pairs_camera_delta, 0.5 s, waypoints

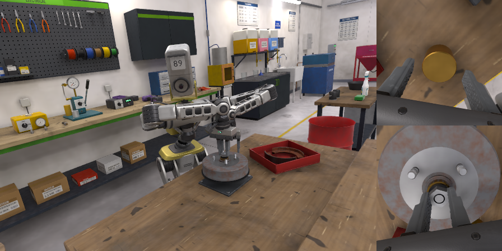R 161 123 1022, 10 95 28, -80 -9 59, 25. L 233 137 1247, 10 95 28, -96 1 28, 73. Base. Camera 567, -10 -95 -28

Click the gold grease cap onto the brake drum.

R: position x=+0 y=+0 z=+0 rotation rx=+6.6 ry=+62.9 rz=+18.8 grip=-25 | L: position x=+0 y=+0 z=+1 | base forward=-1 left=+0 turn_left=+0.0
